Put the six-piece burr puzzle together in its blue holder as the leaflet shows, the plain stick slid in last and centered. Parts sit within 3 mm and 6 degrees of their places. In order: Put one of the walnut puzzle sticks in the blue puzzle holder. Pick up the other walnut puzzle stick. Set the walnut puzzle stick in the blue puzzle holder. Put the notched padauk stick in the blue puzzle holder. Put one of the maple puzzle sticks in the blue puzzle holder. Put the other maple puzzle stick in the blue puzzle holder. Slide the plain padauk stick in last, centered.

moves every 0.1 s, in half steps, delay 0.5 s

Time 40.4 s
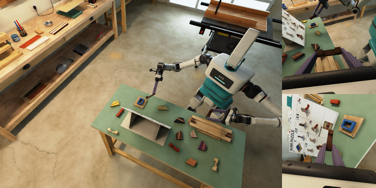C553 R539799477475561425516579559022e607797565 L658796423435556551561500579095e777747381

R476498498494526474500
R476498498492526476500e490498474
R476498498492526476500e490498472
R476498498492526474500
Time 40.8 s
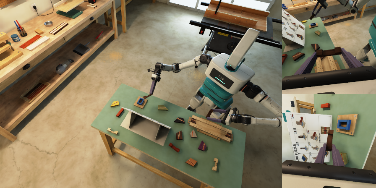C553 R533798477473562426543576548022e605796561 L658796423435556551561500579095e777747381

R476498498492526474500
R478498498494526474500
R478496498494526474500
R478496498492526476500
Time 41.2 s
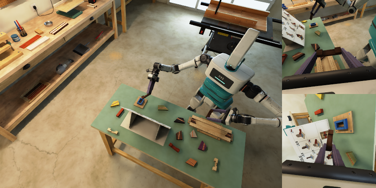C553 R528798476471563428565568533022e603796555 L658796423435556551561500579095e777747381

R480498498492526476500
R480498498492526476500
R480496498492526474500
R480496498494526474500
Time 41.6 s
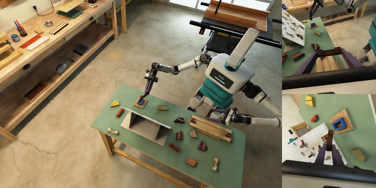C553 R523798476470565430583554515022e600793551 L658796423435556551561500579095e777747381

R480496498494526476500
R482496498492526476500
R482496498492526476500
R482498498492526476500
